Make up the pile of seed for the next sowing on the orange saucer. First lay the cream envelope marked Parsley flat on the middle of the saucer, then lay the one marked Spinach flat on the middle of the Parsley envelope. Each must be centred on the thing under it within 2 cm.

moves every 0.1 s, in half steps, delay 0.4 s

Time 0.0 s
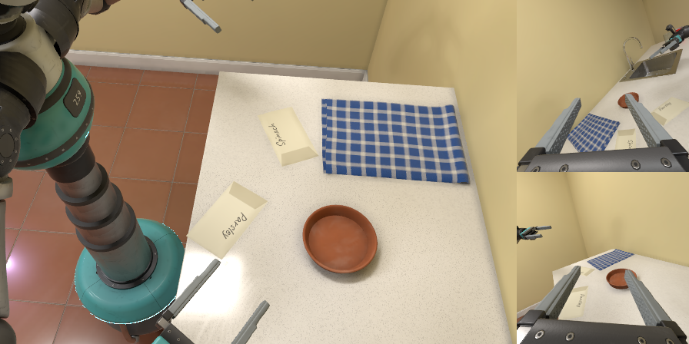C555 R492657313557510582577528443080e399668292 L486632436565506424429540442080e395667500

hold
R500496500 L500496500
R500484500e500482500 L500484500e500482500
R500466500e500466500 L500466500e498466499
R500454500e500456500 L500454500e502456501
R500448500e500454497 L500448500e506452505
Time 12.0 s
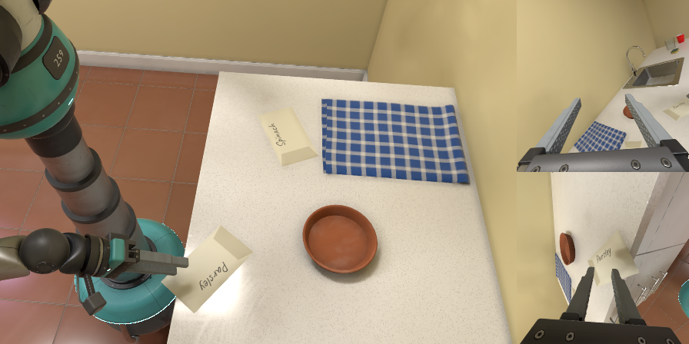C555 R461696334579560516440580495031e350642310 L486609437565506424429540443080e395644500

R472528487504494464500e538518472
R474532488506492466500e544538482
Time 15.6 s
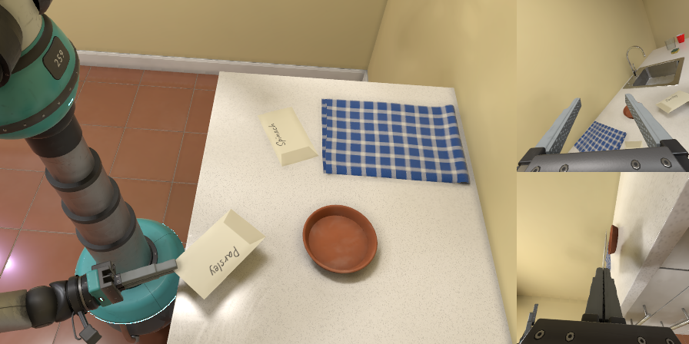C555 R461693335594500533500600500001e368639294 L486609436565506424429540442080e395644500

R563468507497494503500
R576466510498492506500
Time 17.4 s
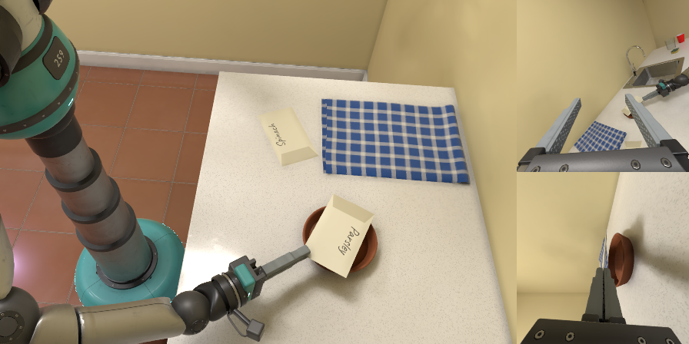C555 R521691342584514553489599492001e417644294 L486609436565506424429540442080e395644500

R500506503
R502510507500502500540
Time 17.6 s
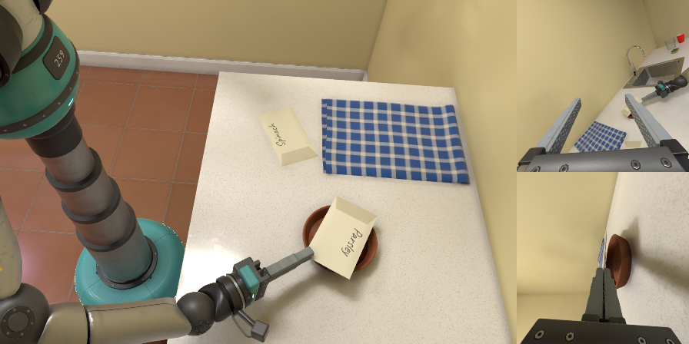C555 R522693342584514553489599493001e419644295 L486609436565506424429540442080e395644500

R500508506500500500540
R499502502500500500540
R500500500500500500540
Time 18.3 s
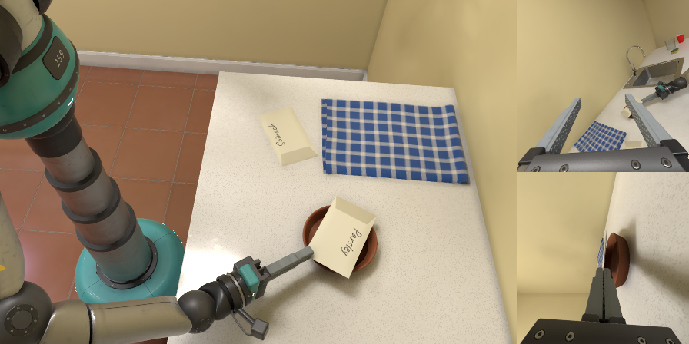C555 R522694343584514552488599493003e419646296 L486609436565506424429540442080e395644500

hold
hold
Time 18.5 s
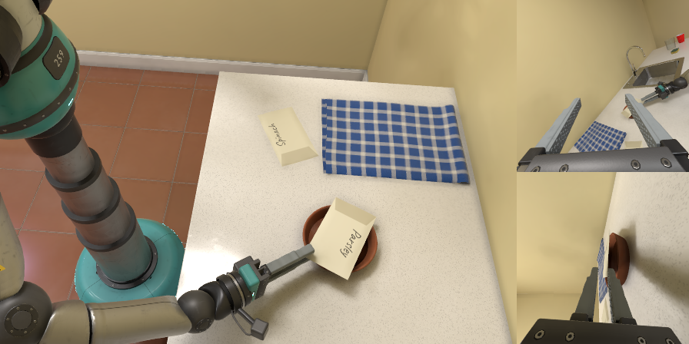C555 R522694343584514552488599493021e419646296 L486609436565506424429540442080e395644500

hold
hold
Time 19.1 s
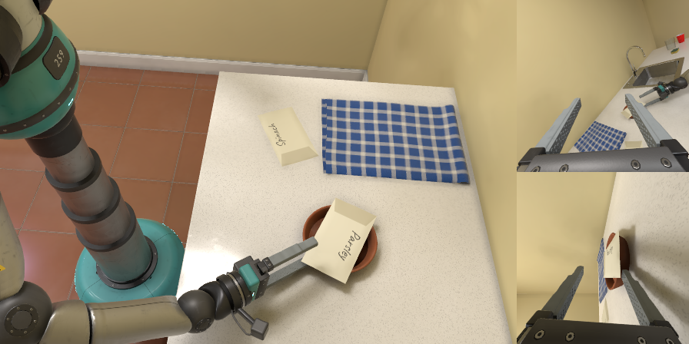C555 R522694343584514552488599493069e419646296 L486609436565506424429540442080e395644500

R449484467496498505500
R447468473492496509500
R462458502484494518495
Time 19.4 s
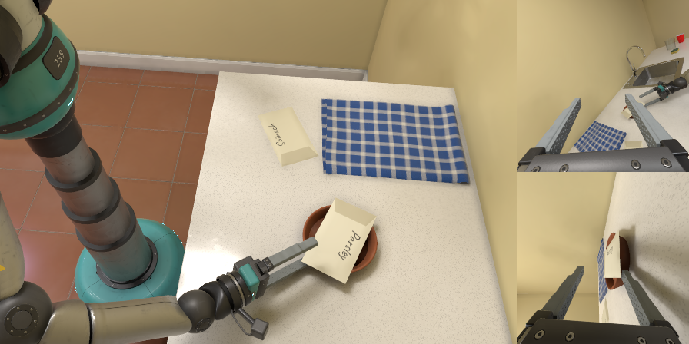C555 R522694343584514552488599493069e419646296 L486609436565506424429540442080e395644500

R480458538479492524500
R497474574478492526495
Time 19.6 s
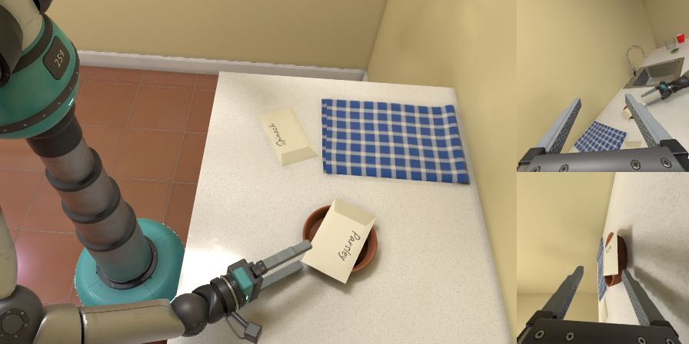C555 R518694340584515552488599492069e416644294 L486609436565506424429540442080e395644500

R506496597481492526500
R510506608482492524495e548534530
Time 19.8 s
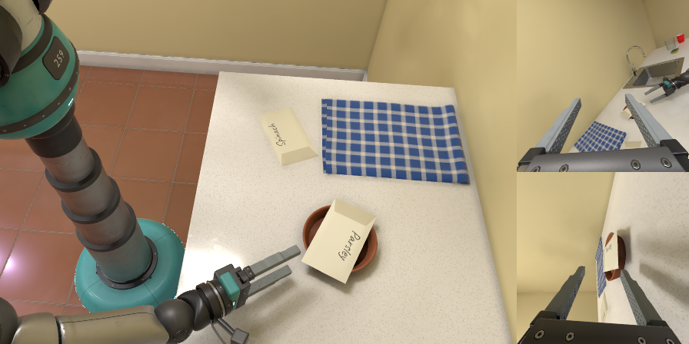C555 R512691337583519553485598489064e411638289 L486609436565506424429540443080e395644500

R511510607483492523500e560538541
R512514605482494521495e569538551
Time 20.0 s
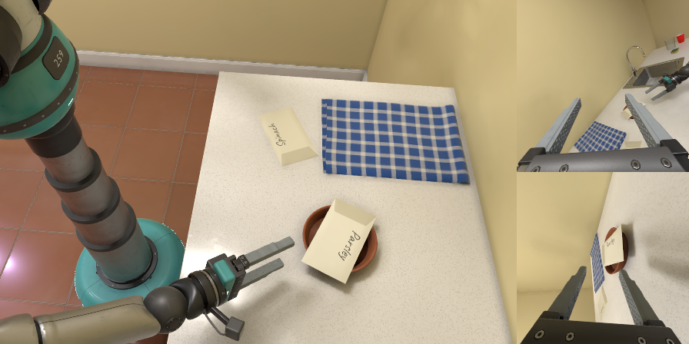C555 R510686341579530553476595481059e410632285 L486609436565506424429540442080e395644500

R512514605482494521500
R514512604483494523495
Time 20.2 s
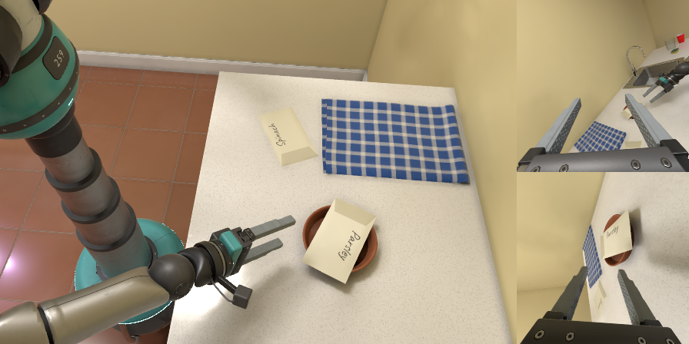C555 R511685351574542553468591473054e413634287 L486609436565506424429540442080e395644500

R512514605483494523500
R512512603482494521496e582510589
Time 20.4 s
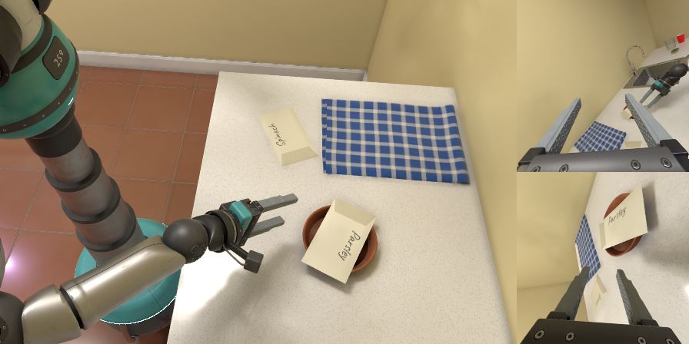C555 R512686363569551552462586466049e419638291 L486609436565506424429540442080e395644500

R511512601482494521500e581498593
R512512600483494520500e573492599
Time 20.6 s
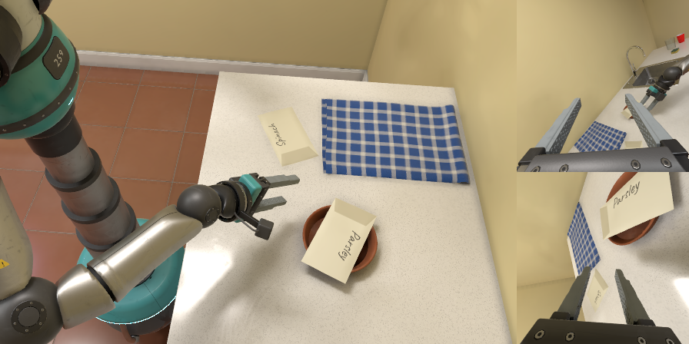C555 R513687375563560549456580459044e428642298 L486609436565506424429540442080e395644500

R510512596486494520496
R510512590486494520500
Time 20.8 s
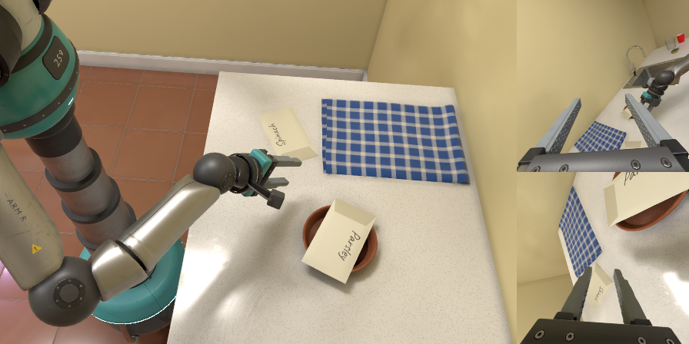C555 R515688387557568547451573453039e437645307 L486609436565506424429540442080e395644500

R509518584484494518500
R507528575487494515500
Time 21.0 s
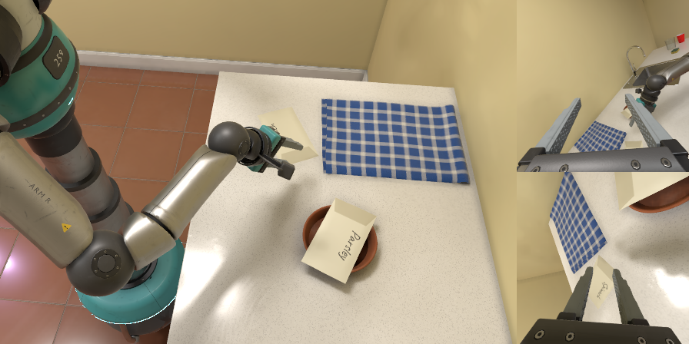C555 R516690398550575543446566447035e446645318 L486609436565506424429540442080e395644500

R506538561488496514500
R503540542490498512500
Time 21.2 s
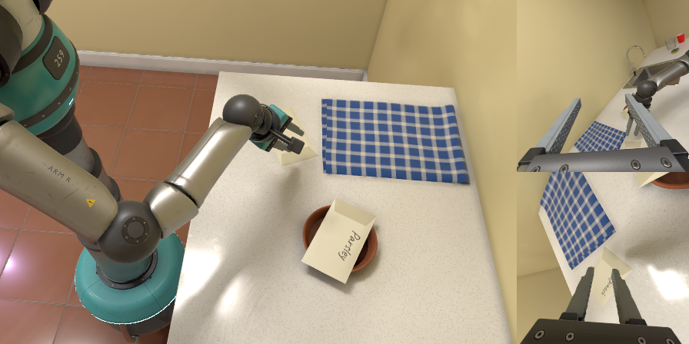C555 R518691409543581540443558442031e453644329 L486609437565506424429540442080e395644500

R502536528492498509500
R502522513
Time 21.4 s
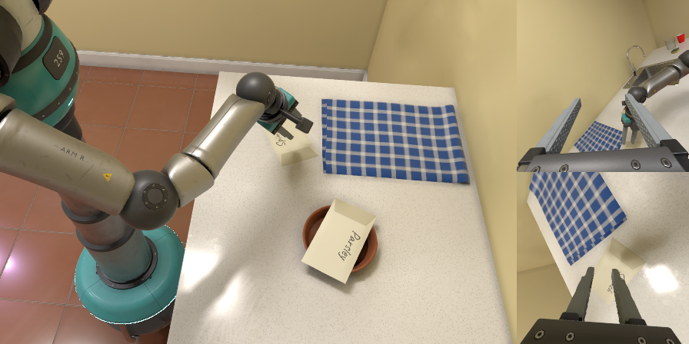C555 R519693418536586535441550437031e458641342 L486609436565506424429540442080e395644500

hold
R501500498
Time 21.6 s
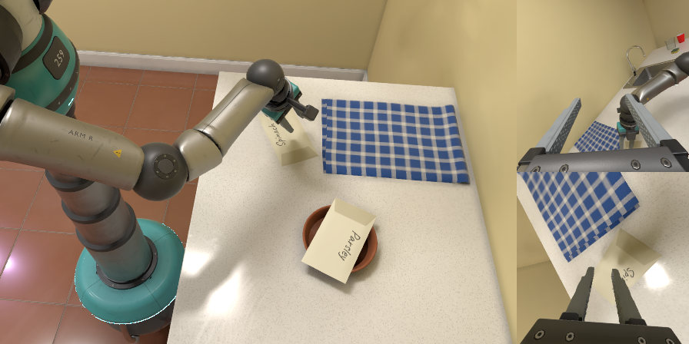C555 R519697425530590532439544434031e459639352 L486609437565506424429540442080e395644500

hold
R500502500
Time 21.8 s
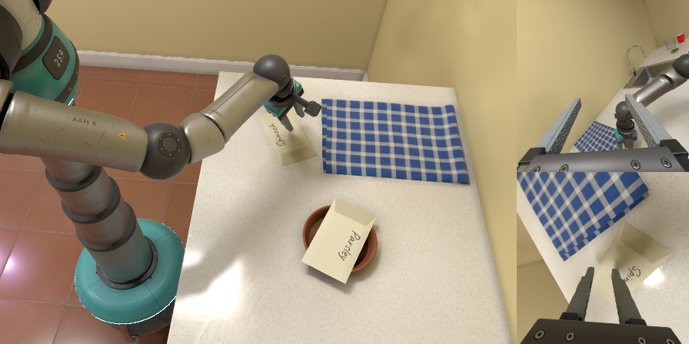C555 R519701429527592529438539432031e460638360 L486609437565506424429540442080e395644500

R500506500
R501510498
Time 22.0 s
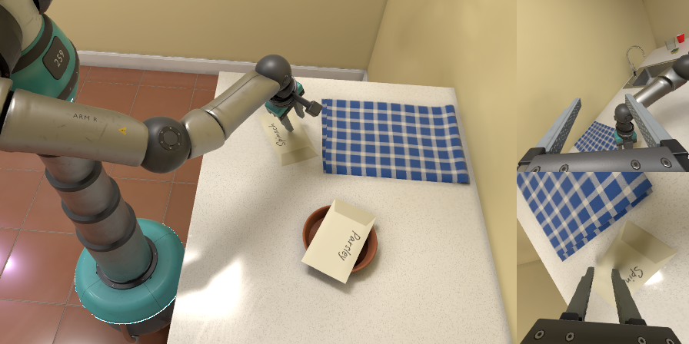C555 R519702429526592529438539432031e459638361 L486609436565506424429540442080e395644500

R500512500
R500512500
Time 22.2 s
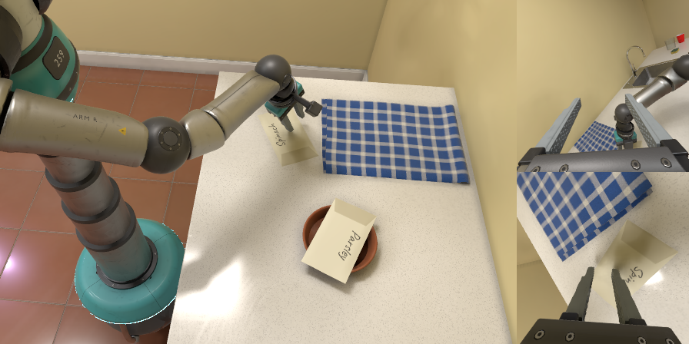C555 R520702429527592529438539432031e459638361 L486609437565506424429540442080e395644500

R500512500
R499510502
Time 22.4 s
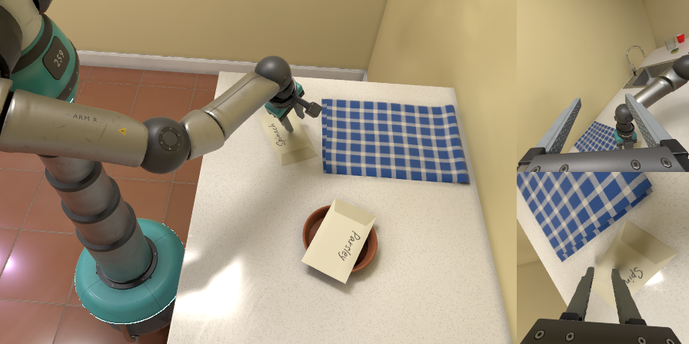C555 R520703429527592529438539432031e459638361 L486609436565506424429540442080e395644500

R499514502
R500500500
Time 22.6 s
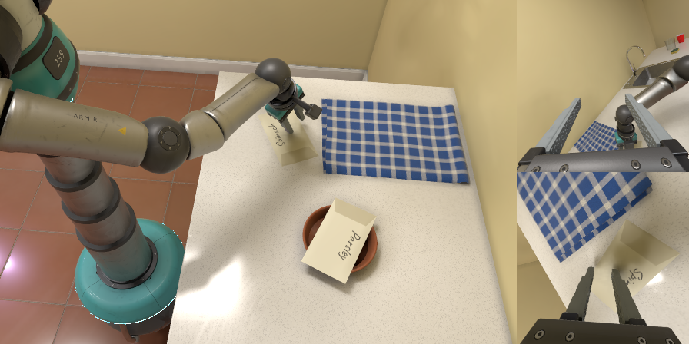C555 R520704429527592529438539432031e459639361 L486609436565506424429540442080e395644500

hold
hold
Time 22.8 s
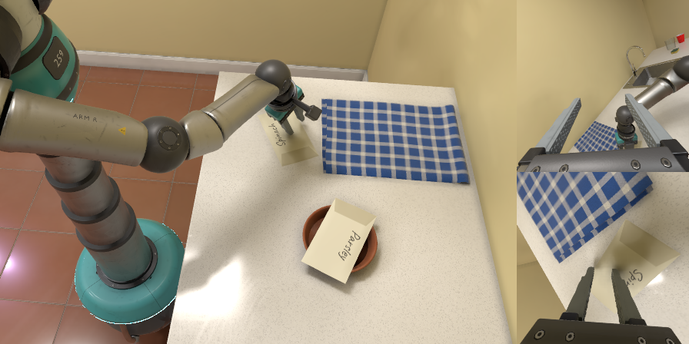C555 R520705429527592529438540432031e459639362 L486609436565506424429540442080e395644500

hold
hold
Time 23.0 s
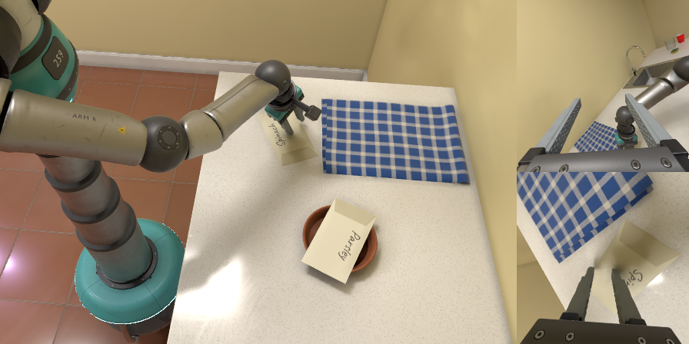C555 R520705429527592529438539432031e459639362 L486609436565506424429540443080e395644500

hold
R490506487500504500500
